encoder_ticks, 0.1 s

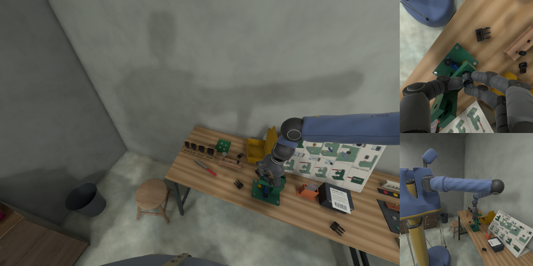R joints 94 45 -120 122 -66 -17 133, 613 -251 136, 9 -3 -100, 86 50 6, 8, tips 0 -18 158, 15 19 160, -15 6 159. Torso joints 860. Base. Camera 137 10 879, 70 15 -70, 20 -98 0
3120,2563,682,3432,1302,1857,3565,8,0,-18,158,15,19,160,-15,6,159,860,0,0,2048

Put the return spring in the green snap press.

3120,2563,682,3432,1302,1856,3565,0,0,-14,156,15,12,157,-15,6,160,860,0,0,2048
